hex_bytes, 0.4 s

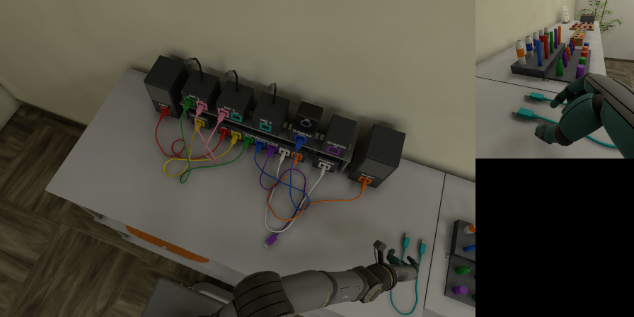R 430 949 151, 30 71 64, 90 0 -43, 19, tips 13 17 104, 13 62 105, 5 37 62. Base. Camera 1000, -1 91 42, 100 1 0

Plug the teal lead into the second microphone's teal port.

8C08CBA2983B8007C4CD07F381C800800800800800800800800800800
